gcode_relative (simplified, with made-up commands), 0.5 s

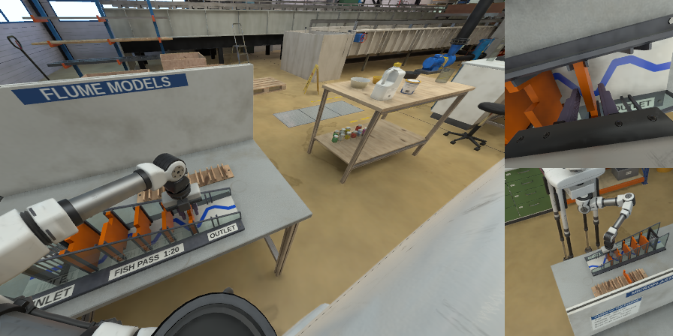R 651 -11 63, 0 0 -100, -10 -99 0, 34. Base. Camera 243 -41 591, 65 -36 -67, -49 -87 0

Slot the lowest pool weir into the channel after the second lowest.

G91 G1 X1.2 Y-0.1 Z38.5
